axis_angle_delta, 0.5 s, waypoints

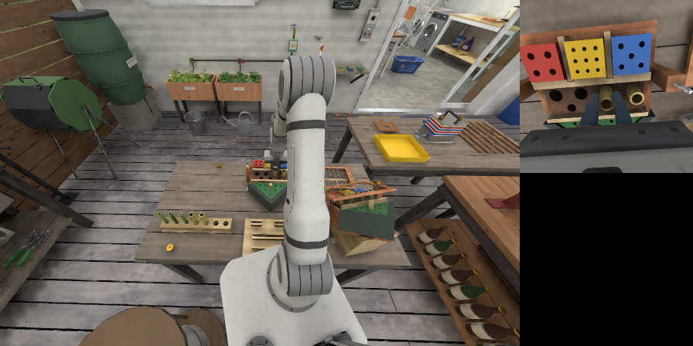R 532 -118 122, -1 0 -100, -32 -95 0, 21. Base. Head -17 50. Camera -2 127 789, 62 -19 -76, -29 -96 0

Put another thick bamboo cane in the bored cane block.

position: 0.0 0.0 -1.0; rotation: -0.23 -0.97 0.00 0.1; gripper: 3.1
